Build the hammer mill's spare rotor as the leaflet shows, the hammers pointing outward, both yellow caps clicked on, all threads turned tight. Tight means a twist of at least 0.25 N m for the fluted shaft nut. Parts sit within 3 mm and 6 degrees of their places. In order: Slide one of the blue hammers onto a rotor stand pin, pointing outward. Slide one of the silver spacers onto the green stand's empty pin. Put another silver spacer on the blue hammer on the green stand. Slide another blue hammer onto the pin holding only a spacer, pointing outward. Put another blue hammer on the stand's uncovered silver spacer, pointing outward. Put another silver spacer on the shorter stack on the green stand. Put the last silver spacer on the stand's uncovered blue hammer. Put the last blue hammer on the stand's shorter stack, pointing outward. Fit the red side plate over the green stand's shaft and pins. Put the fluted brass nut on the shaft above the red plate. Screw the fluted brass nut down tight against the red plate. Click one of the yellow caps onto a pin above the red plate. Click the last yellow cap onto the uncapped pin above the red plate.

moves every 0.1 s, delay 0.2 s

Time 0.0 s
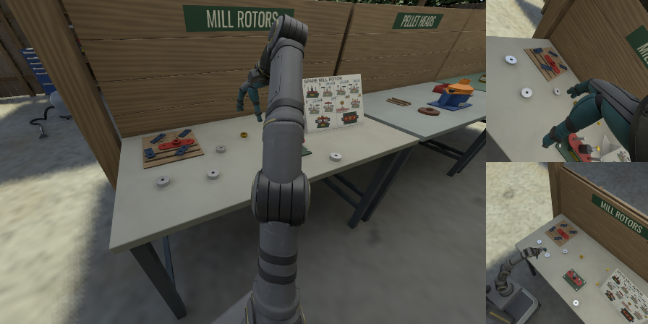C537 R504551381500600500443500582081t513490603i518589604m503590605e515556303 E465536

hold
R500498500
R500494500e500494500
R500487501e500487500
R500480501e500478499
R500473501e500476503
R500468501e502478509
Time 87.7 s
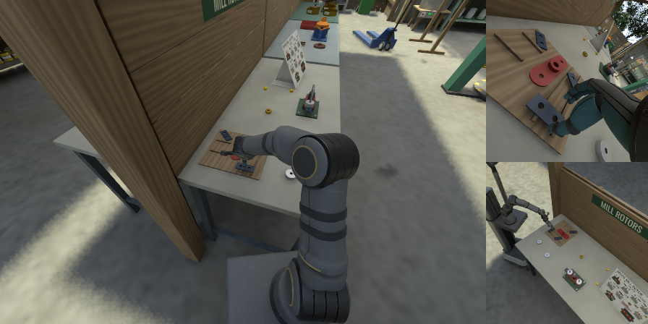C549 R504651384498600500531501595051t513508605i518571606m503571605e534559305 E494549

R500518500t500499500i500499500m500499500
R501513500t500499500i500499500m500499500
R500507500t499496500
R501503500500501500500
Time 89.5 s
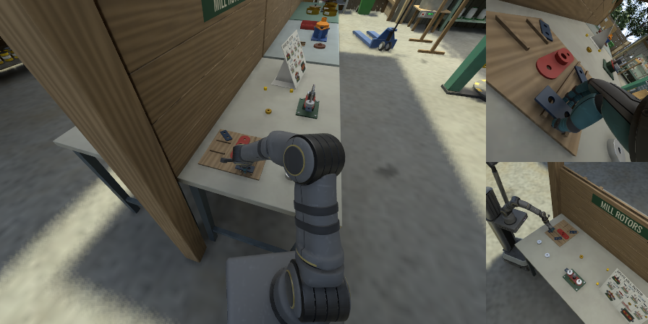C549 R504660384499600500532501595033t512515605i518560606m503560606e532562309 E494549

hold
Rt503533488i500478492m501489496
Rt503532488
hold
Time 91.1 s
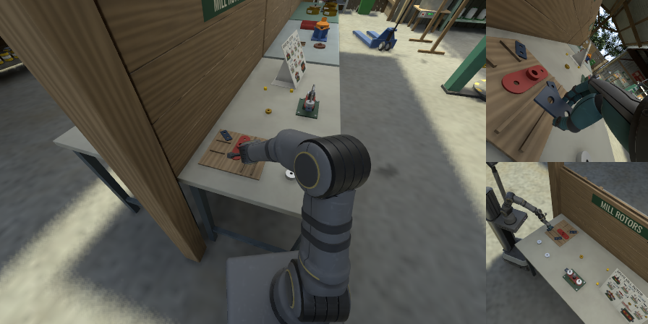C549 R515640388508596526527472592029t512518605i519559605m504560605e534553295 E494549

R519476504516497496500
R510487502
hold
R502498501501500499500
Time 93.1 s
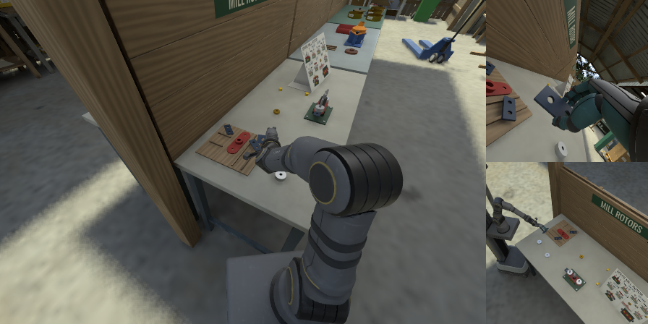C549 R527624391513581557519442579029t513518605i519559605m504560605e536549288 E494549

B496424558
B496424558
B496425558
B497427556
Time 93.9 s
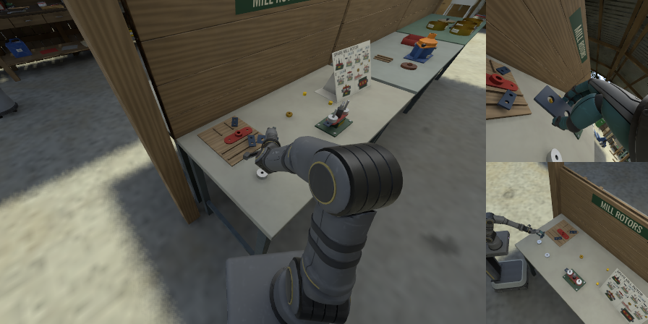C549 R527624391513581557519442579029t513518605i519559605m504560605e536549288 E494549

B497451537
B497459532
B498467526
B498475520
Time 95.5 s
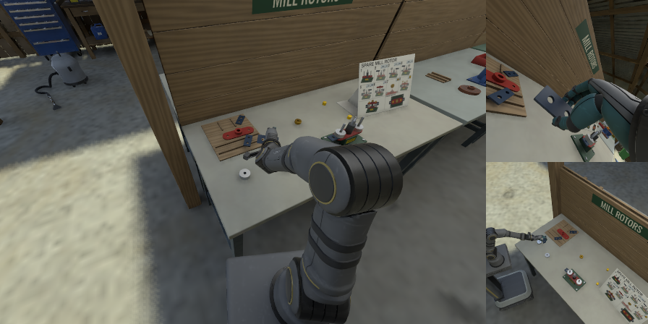C549 R527624391513581556519442579029t513518605i519559605m504560605e536549288 E494549

B525432539
B526431540
B526430540
B525431539
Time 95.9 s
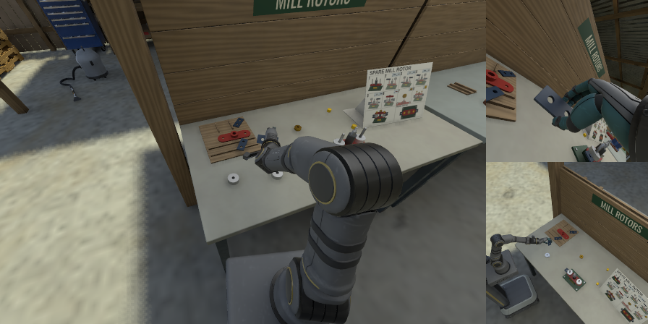C549 R527624391513581557519442579029t513518605i519559605m504560605e536549288 E494549

B524433538
B523437536
B521442534
B519448531
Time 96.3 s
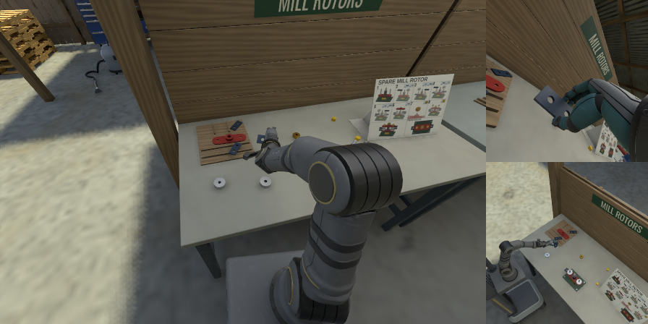C549 R527625391513581556519442579029t513518605i519559605m504560605e536549288 E494549

B516454527
B514461522
B511469517
B508478513
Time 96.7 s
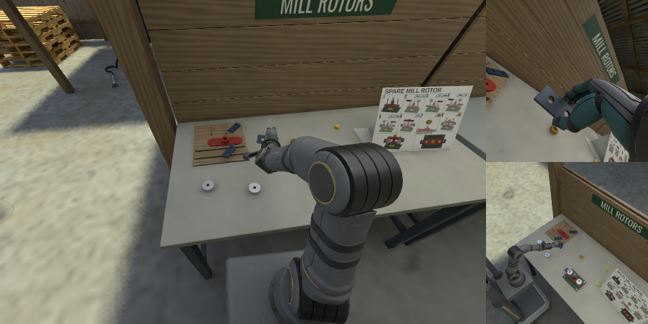C549 R526625391513581556519442579029t513518605i519559605m504560605e535549287 E494549

B504487508
hold
hold
hold
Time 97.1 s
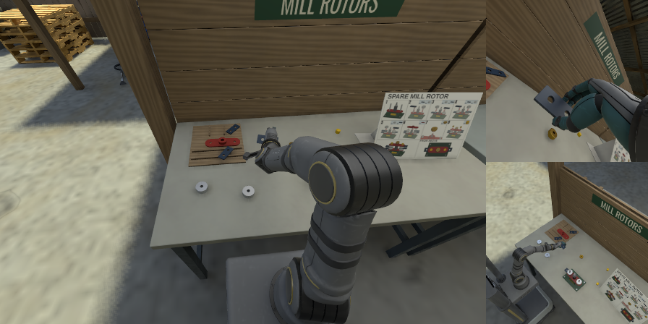C549 R526625391513582556519442579029t513518605i519559605m504560605e535549287 E494549

hold
hold
R503493500
R507485500499499500500
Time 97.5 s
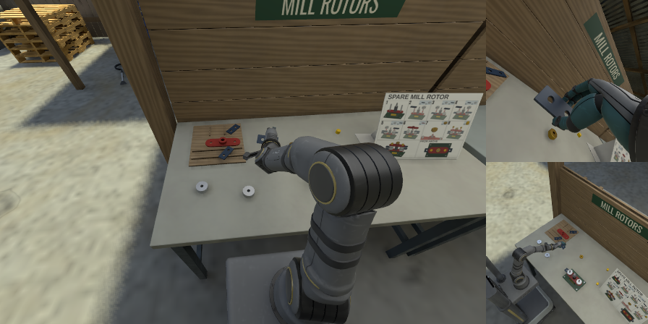C549 R527625391513581556519442579029t513518605i519559605m504560605e536549287 E494549

R518471499497498501500
R529460498495497502500
R543452496492496502500
R551451495491495502500
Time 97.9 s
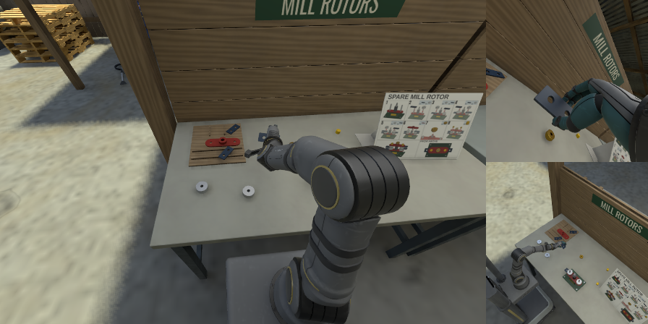C549 R529621391513582556518443580029t513518605i519559605m504560605e536548284 E494549

R552458494491495502500
R548468495492495502500
R544477495492495501500
R550481495491495501500
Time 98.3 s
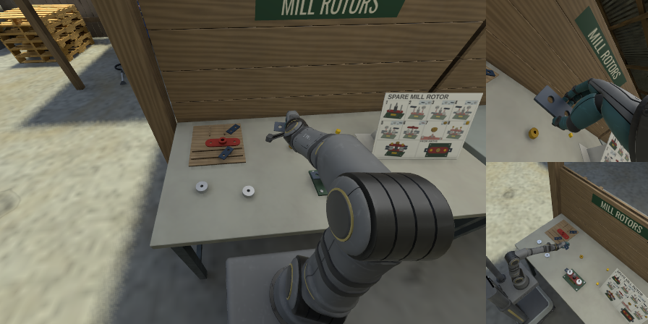C549 R544605389508587548515451586029t513518605i519559605m504560605e537545272 E494549

R561484492489494501500
R571488490487493501500
R575494488486492501500
R576501487486492501500
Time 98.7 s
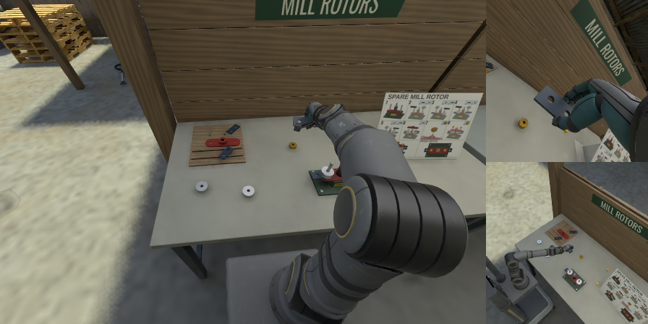C549 R561598387504592539510461591029t513518605i519559605m504560605e538545271 E494549

R575509485486492501500e536512529
R573517485487493501500e539516530
R571525484487493500500
R566534485488493500500
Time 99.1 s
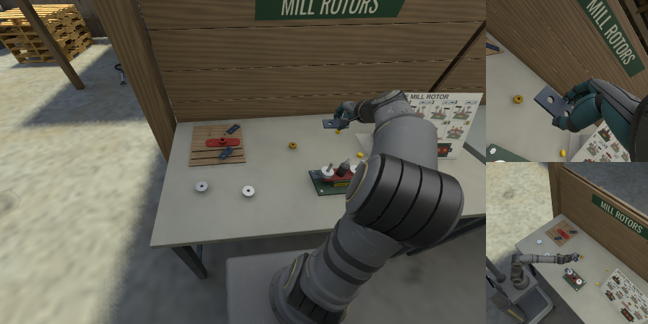C549 R586598382500597523501477597029t513518605i519559605m504560605e547547280 E494549

R562542485488493499500
R554548486490494499500
R545552487491495499500
R533548490494497499500
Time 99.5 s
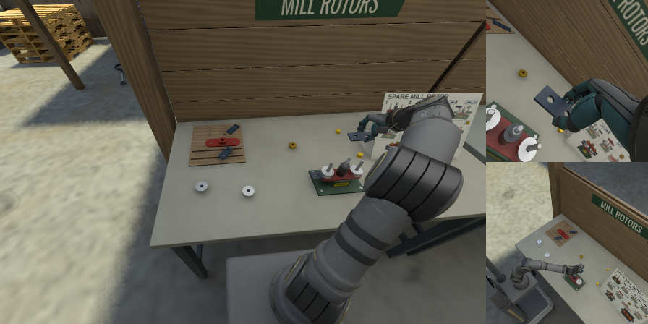C549 R609608376498600509493491599029t513518605i519559605m504560605e561555290 E494549

R521541494496498500500
R511528497
R504516499
R501507500
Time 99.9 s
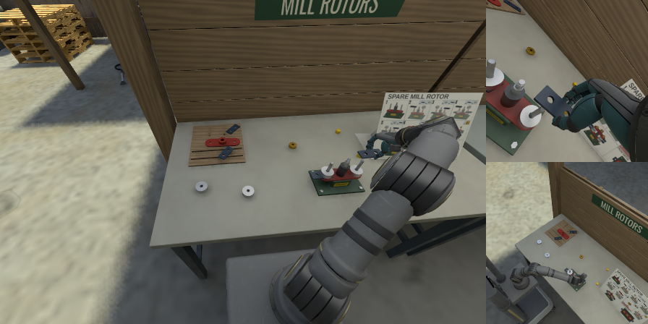C549 R622625372499600500488500599029t513518605i519559605m504560605e570564296 E494549

hold
hold
hold
hold
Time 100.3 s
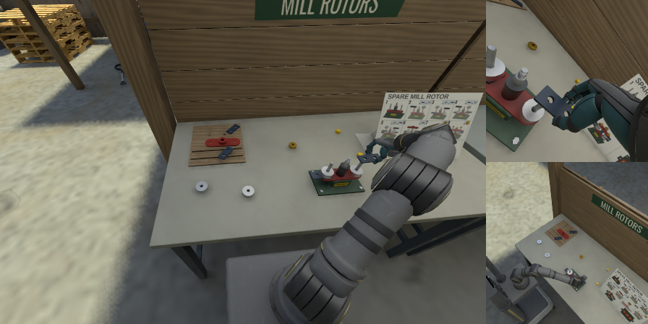C549 R624629372499600499488500599029t513518605i519559605m504560605e572566297 E494549

hold
R499499500499500500500
R498499500
hold
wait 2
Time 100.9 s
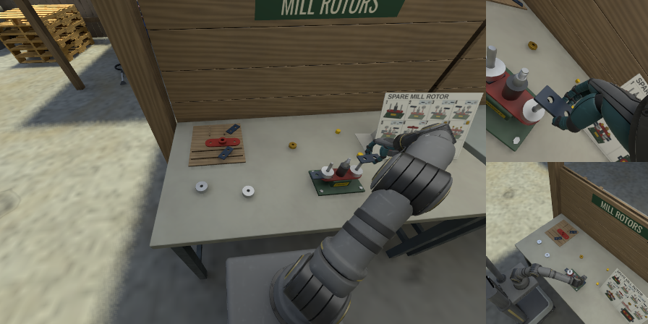C549 R623629372499600499488501599029t513518605i519559605m504560605e572566297 E494549

hold
R500500501500500501500
R500502500500501503500
R500503500
R500505500500501503500
R500505500500501502500
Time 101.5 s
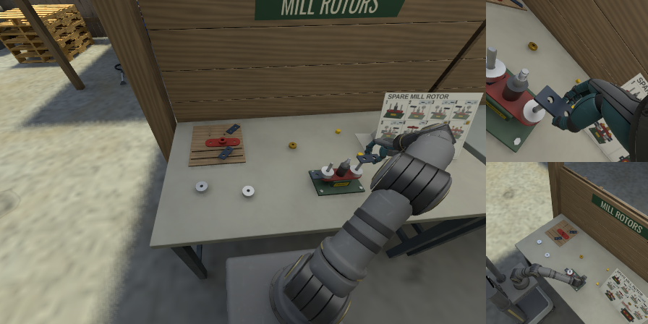C549 R623630372497600499488501599029t513518605i519559605m504560605e572566297 E494549

R500506500
R500505500
R499506500
R499505500
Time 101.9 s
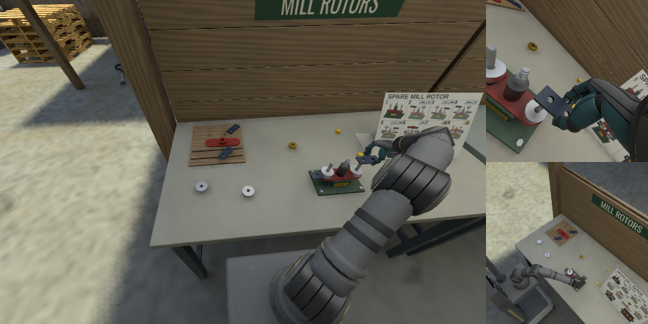C549 R623632371495600499489501599029t513518605i519559605m504560605e573567298 E494549

R499505500e503501498
R499504500
hold
hold
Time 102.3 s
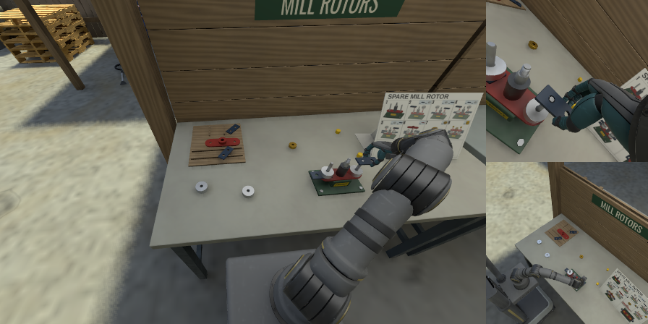C549 R623634371495600499490501599029t513518604i519559605m504560605e573567298 E494549

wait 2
R499501500500500499500
R499504500500500497500i498477492m500490497
R499509500501500496500
R499512500501500495500
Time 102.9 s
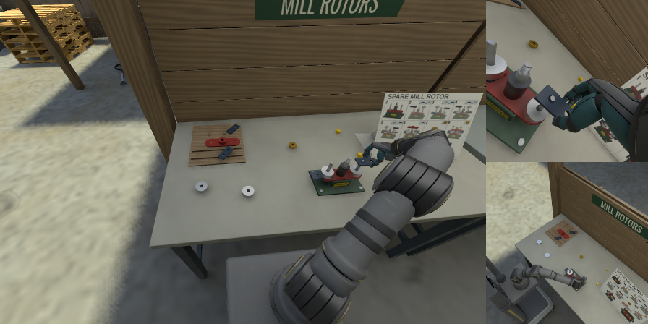C549 R623634371495600499490501599029t513518604i519559605m504560605e574568297 E494549

R499515500
R499516500
R499516500
R500516500
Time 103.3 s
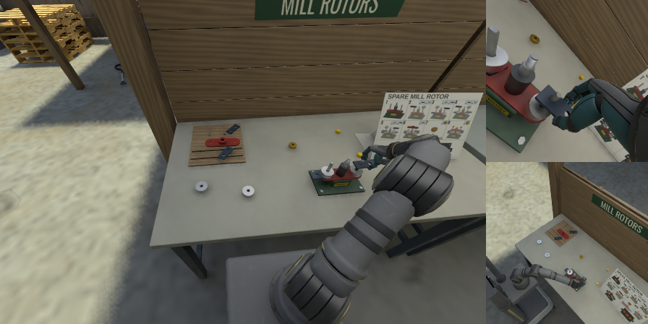C549 R623639371500600500490500599029t514518604i517559606m504560605e573567297 E494549

R500513501
R500510501
R500506501
hold
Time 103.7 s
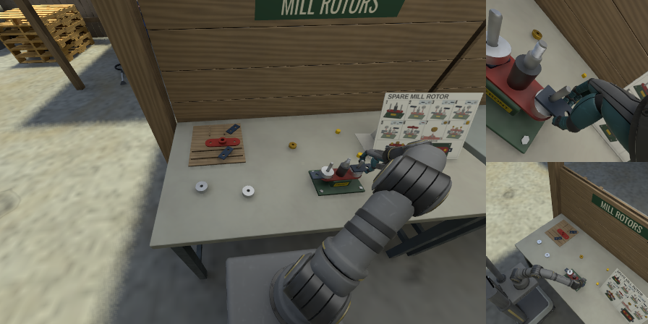C549 R623644371500600499490500599029t514518604i517559606m504560605e574568298 E494549

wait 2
Rt501517496i500488497m500495499
Rt499500500i500499500m500499500
Rt500499500i500501500m500501500
Rt500499500i500502500m500502500
Rt500499500i500502500m500503500
Rt500498500i500503500m500503500
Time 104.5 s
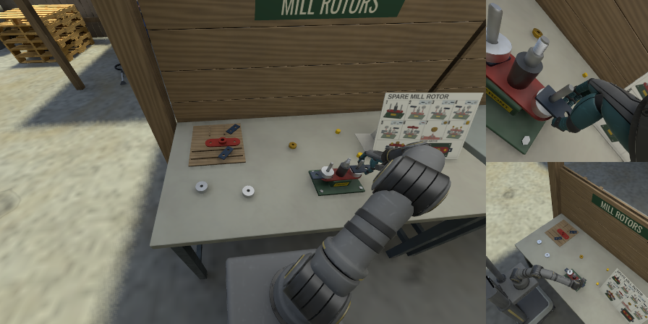C549 R623645372500600500490500599032t513515605i517560606m504560605e574569298 E494549

R499500500t500493500i500506500m500507500
Rt500496500i500505500m500504500
hold
R500500500t500501500i501501500
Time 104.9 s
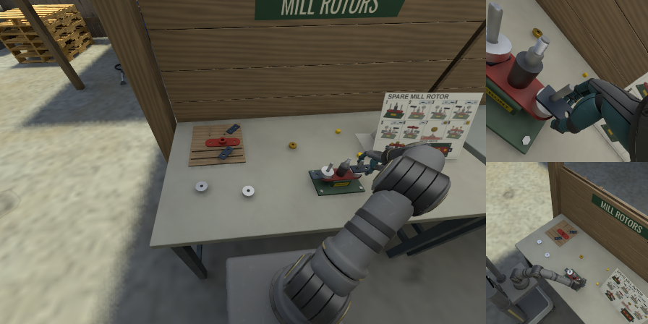C549 R623645372500600499490501599041t513512605i517565606m504566606e574569298 E494549

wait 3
R500496500t499499500i500501500m500501500
R500491500
R500481500
R499472501
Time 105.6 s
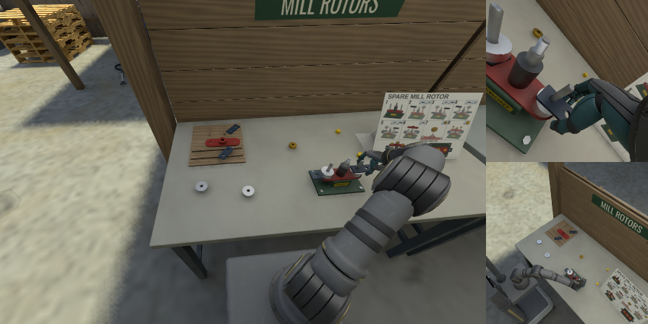C549 R623645371500600500490500599043t513511605i518567606m504567605e574569298 E494549

R499462501
R500457500e493489493
R500462500
R500471500
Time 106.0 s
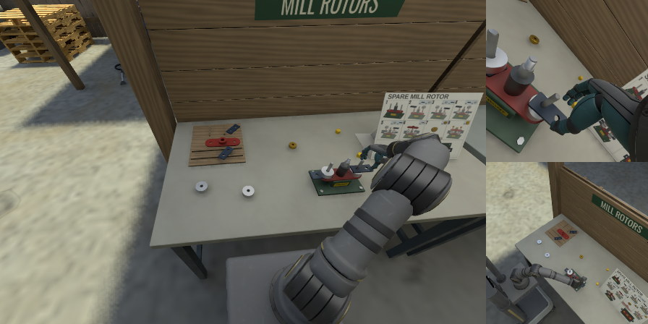C549 R623635371500600500490500599044t512511605i518568606m504568605e572566297 E494549

R500483500
hold
hold
R500499501
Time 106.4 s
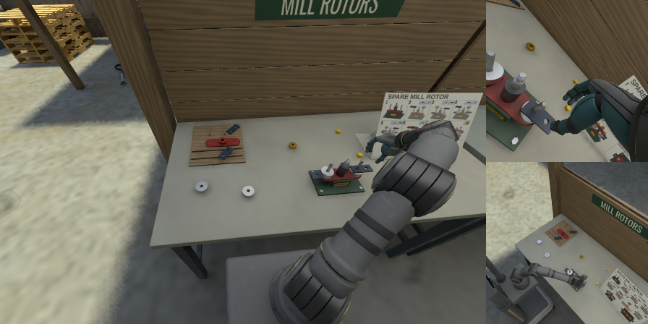C549 R623626371500600499490501599044t512511605i518568606m504568605e571564296 E494549

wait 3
R499500501
R497501503501499500500
R493503507503497499500
R488504513505494499500e496501505
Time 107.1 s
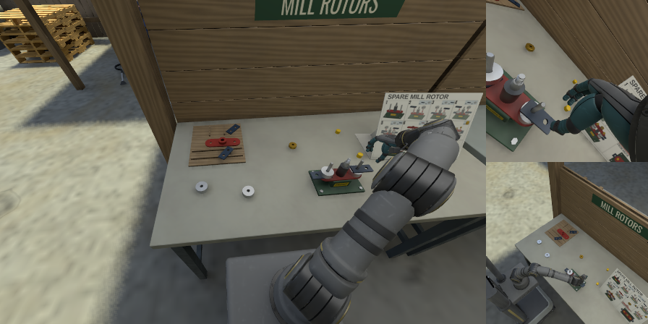C549 R623626372500600499490501599044t512511605i518568606m504568605e571564296 E494549

R483506519507492498500e493501509
R478508525508490498500e491503513
R475510529511488496500e489503514
R472511533513488494500e487503516
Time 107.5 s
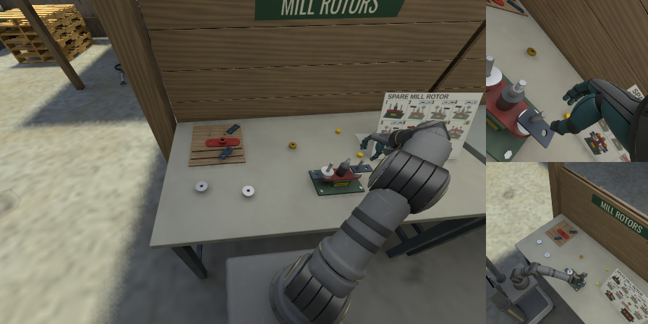C549 R619627376501600506483495598044t512511605i518568606m504568605e570564297 E494549

R470512536515488492500e483504518
R470510538516489490500e480504519
R472509539518490486500e477504520
R477505540519493482500e475504519
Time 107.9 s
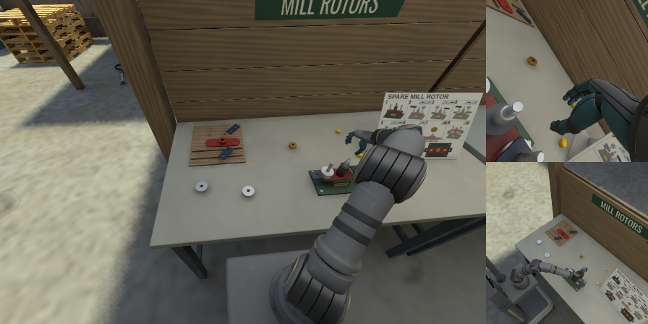C549 R610631388506598521468482593044t512511605i518568606m504568605e565565302 E494549

R485500542519497476500e473504518
R495493544518503470500e472504516
R506485543516511465500e473503514
R514480538510518463500e476503510
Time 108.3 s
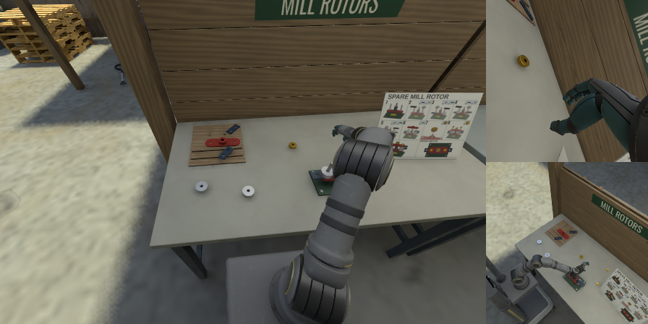C549 R603632403524587542456471585044t512511605i518568606m504568605e557567309 E494549

R518480527501524466500e482503507
R513485515491526473500e487502505
R502493503482524483500
R484503495475519492500e493502504
